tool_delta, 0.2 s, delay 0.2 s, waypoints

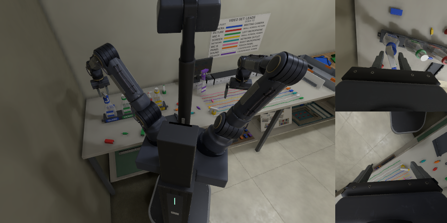R 385 651 798, 0 100 0, -97 0 24, 110. L -466 726 960, 1 100 0, 90 0 43, 41. Base. Camera 970, -2 69 73, 100 3 0

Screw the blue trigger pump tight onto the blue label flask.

R500500500 L500500501500500500467 B500500500
